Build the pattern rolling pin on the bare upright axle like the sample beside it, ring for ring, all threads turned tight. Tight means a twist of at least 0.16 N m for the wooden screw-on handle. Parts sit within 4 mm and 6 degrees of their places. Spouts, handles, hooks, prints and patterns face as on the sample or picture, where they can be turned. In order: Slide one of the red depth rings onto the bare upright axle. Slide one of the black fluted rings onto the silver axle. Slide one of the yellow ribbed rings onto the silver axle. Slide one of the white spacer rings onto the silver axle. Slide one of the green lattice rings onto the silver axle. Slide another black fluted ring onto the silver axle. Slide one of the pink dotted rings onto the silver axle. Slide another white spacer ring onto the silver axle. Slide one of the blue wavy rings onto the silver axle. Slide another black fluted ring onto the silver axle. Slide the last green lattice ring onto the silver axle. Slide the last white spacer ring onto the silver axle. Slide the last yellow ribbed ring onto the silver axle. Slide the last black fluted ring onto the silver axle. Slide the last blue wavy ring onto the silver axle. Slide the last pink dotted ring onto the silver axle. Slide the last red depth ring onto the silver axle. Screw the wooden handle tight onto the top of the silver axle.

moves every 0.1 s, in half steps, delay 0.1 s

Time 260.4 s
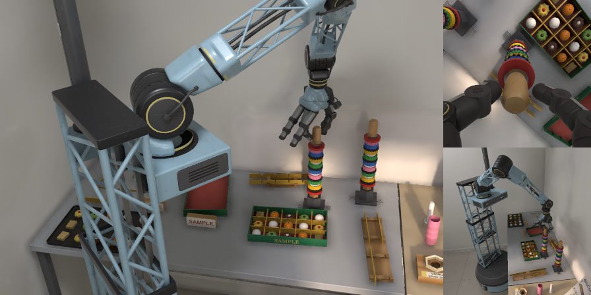C531 R568731653500600500419500441036t500469676i530625657m500528678r470625657e561581570

R500500500500452500500t500505500m500495500
Rt500499500m500495500
R497500501500498500500m500498500
R500500500t500505498i500498502m500492497r500499501
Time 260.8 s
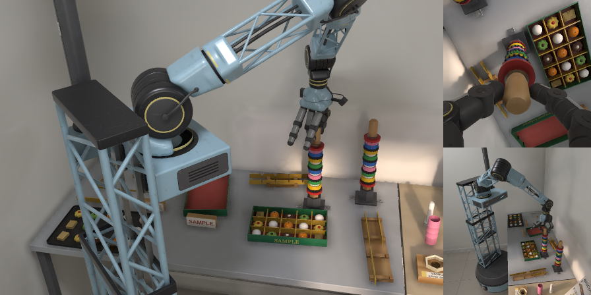C531 R568731653500600499440500420029t500472676i530625657m500524679r470625657e565585566

Rt500512496i500493506m500486494r500495504
Rt500517495m500479492r500491507
Ri500492506
Ri500492506r500492506
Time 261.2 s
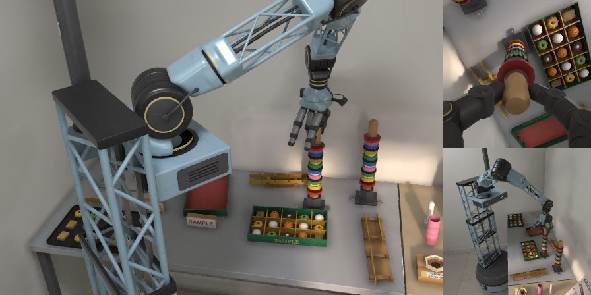C531 R569731653500600499440500420025t500474675i530619662m500522678r470618662e565585566

Ri500492506r500492506
Ri500492505m500479492r500492505
Ri500492505r500492505
Ri500492505r500492505
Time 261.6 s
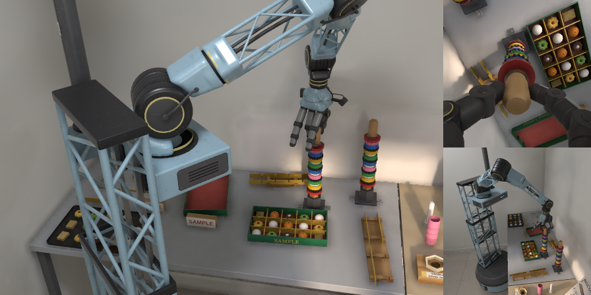C531 R569731653500600499440500420025t500474675i530611668m500522678r470610668e565585566

Ri500492505r500492505
Ri500492505r500492504
R500498500500516500500t500520493i500494503m500470487r500495502
R498498499502546501500t500525490m500463482r500497501
